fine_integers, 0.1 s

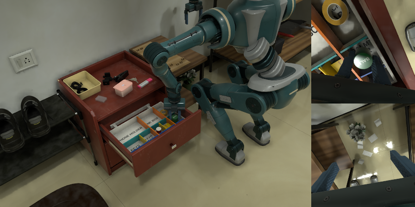R 604 -130 598, -1 0 -100, -1 -100 0, 110. L 116 406 346, 1 0 -100, -63 -77 0, 35. Base. Camera -805 1071 1386, 66 -40 -64, -56 -83 -7
60384,-12996,59780,31375,-85,-90,11000,11591,40578,34594,-29579,10566,-90,3545,0,0,0

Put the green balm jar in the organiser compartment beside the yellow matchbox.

60384,-13020,59795,31376,-86,-90,11000,11591,40577,33194,-29572,10560,-86,2555,9,4,-4
